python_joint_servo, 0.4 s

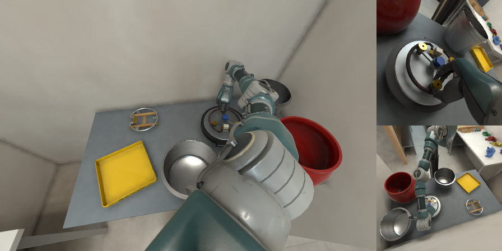R joints 27 63 -18 32 81 -110 -156, 306 -607 104, 0 0 -100, -38 92 0, 20, tips 15 29 124, 24 63 126, 6 64 125, -10 40 60, -21 40 55. Torso joints 773. Base. Head -48 56. Camera 99 -60 732, 37 -41 -83, -74 -67 0
arm.servo_j([0.475, 1.094, -0.317, 0.562, 1.422, -1.912, -2.723])
arm.gripper.move(0.020)
arm.move_thumb(0.015, 0.029, 0.124)
arm.move_index(0.024, 0.063, 0.126)
arm.move_middle(0.006, 0.064, 0.125)
arm.move_ring(-0.010, 0.040, 0.060)
arm.move_little(-0.021, 0.040, 0.055)
torso.move(0.773)
base.move(0.000, 0.000, 0.000)
head.move(-0.838, 0.976)

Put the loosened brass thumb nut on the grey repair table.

arm.servo_j([0.433, 1.123, -0.287, 0.632, 1.455, -1.931, -2.680])
arm.gripper.move(0.004)
arm.move_thumb(0.017, 0.050, 0.117)
arm.move_index(0.022, 0.052, 0.122)
arm.move_middle(0.006, 0.055, 0.121)
arm.move_ring(-0.010, 0.041, 0.058)
arm.move_little(-0.021, 0.041, 0.052)
head.move(-0.837, 0.976)
